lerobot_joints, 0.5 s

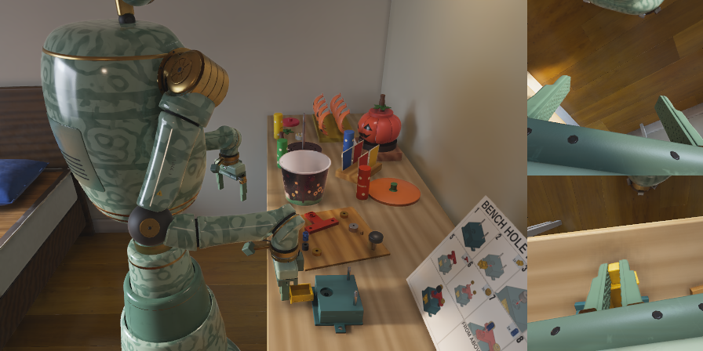R joints -35 0 39 117 56 -105 40, 94 -429 35, 0 0 -100, 65 76 0, 13. L joints 13 -1 -38 86 45 -116 77, 346 40 31, 0 0 -100, 0 100 0, 110. Torso joints 446. Base. Camera -468 -922 773, 63 62 -48, 69 -72 -3
{"right_j1.pos": -35.3, "right_j2.pos": 0.3, "right_j3.pos": 38.8, "right_j4.pos": 117.5, "right_j5.pos": 56.1, "right_j6.pos": -104.9, "right_j7.pos": 39.6, "right_grip.pos": 12, "left_j1.pos": 13.4, "left_j2.pos": -1.0, "left_j3.pos": -38.4, "left_j4.pos": 85.8, "left_j5.pos": 44.6, "left_j6.pos": -116.2, "left_j7.pos": 77.3, "left_grip.pos": 100, "t1.pos": 446.4, "forward.pos": 0.0, "left.pos": 0.0, "turn_left.pos": 0.0}

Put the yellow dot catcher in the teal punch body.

{"right_j1.pos": -36.3, "right_j2.pos": 1.6, "right_j3.pos": 40.4, "right_j4.pos": 114.3, "right_j5.pos": 56.9, "right_j6.pos": -101.4, "right_j7.pos": 36.1, "right_grip.pos": 9, "left_j1.pos": 13.4, "left_j2.pos": -1.0, "left_j3.pos": -38.4, "left_j4.pos": 85.8, "left_j5.pos": 44.6, "left_j6.pos": -116.2, "left_j7.pos": 77.3, "left_grip.pos": 100, "t1.pos": 446.4, "forward.pos": 0.0, "left.pos": 0.0, "turn_left.pos": 0.0}
